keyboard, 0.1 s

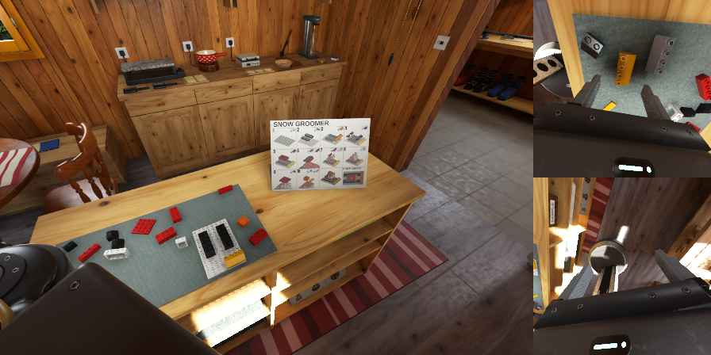R 462 310 135, 0 100 0, 88 0 -47, 110. L -520 623 200, 0 100 0, -30 0 95, 71. Base. Head 28 42. Camera 691, 0 67 74, 100 0 0

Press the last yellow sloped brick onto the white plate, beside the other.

L> a2 r1
